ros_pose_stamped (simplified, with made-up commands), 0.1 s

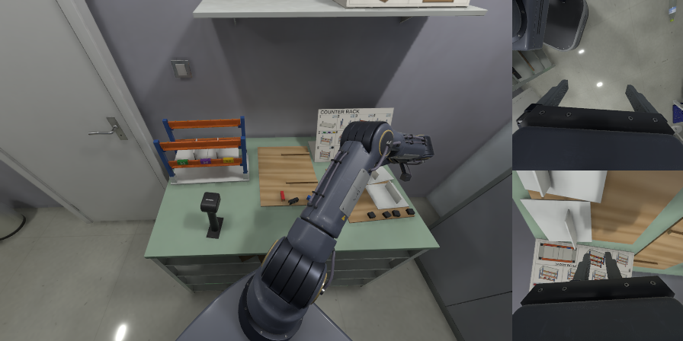R 105 -828 120, 48 -26 -84, 42 91 -5, 27. L 89 440 253, 0 0 -100, -34 94 0, 110. Base. Head -45 48. Camera 26 -57 743, 47 -47 -75, -71 -71 0
right_pose: {position: {x: 0.1051, y: -0.8283, z: 0.1199}, orientation: {x: 0.197, y: 0.938, z: -0.084, w: 0.274}}
right_gripper: {position: 0.0271}
left_pose: {position: {x: 0.0895, y: 0.4402, z: 0.2528}, orientation: {x: -0.172, y: 0.985, z: -0.002, w: 0.002}}
left_gripper: {position: 0.1100}
base: {forward: 0.0000, left: 0.0000, turn_left: 0.000}
head: {pan: -0.787, tilt: 0.842}

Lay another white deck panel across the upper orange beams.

right_pose: {position: {x: 0.0728, y: -0.8622, z: 0.1013}, orientation: {x: 0.238, y: 0.923, z: -0.083, w: 0.292}}
left_pose: {position: {x: 0.0892, y: 0.4399, z: 0.2530}, orientation: {x: -0.172, y: 0.985, z: -0.001, w: 0.002}}
head: {pan: -0.784, tilt: 0.842}
